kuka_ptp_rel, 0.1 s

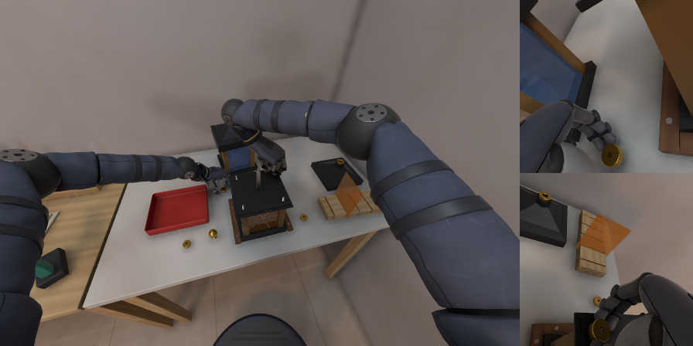R joints 100 -4 -109 57 99 -114 162, 558 -37 179, 0 0 -100, -27 -96 0, 16, tips 15 31 123, 25 63 124, 8 61 124, -10 40 61, -21 39 55. L joints 91 38 -123 85 82 -21 17, 613 160 15, 1 -1 -100, -78 63 -2, 33, tips 15 -23 124, 24 -71 126, 6 -71 126, -10 -40 66, -21 -39 60. Torso joints 696. Base. Head 0 45. Camera 130 1 590, 71 0 -70, 0 -100 0

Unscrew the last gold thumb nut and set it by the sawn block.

R: PTP_REL {A1 2.12, A2 2.08, A3 -1.42, A4 6.84, A5 -3.13, A6 4.47, A7 -6.47}
R: GRIP(1.0)
R: SET_thumb({thumb_x -0.9, thumb_y -6.0, thumb_z 4.6})
R: SET_index({index_x 0.5, index_y 3.8, index_z 2.0})
R: SET_middle({middle_x 0.2, middle_y 3.3, middle_z 2.2})
R: SET_little({little_x -0.2, little_y 0.1, little_z -1.4})
L: PTP_REL {A1 0.06, A2 0.08, A3 0.01, A4 0.08, A5 0.08, A6 -0.03, A7 -0.09}
L: GRIP(33.2)
L: SET_thumb({thumb_x 0.2, thumb_y 0.1, thumb_z 0.9})
